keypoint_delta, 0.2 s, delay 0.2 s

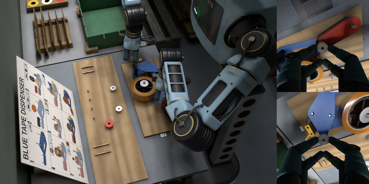R -38 949 908, -8 100 1, -12 0 -99, 18, tips 19 -15 131, 19 19 132, -19 6 128, -19 -4 128. L 83 991 739, -8 100 1, -12 0 -99, 19, tips 19 17 131, 19 -19 132, -19 -7 128, -19 6 128. Base. Camera 1063, -1 79 61, 100 1 0

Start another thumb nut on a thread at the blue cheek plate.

R499504500500500486503500515t500517493i500472487m500486492r500513492 L500500500501500515498500485t500491497i500516494m500503498r500497499 B500500500
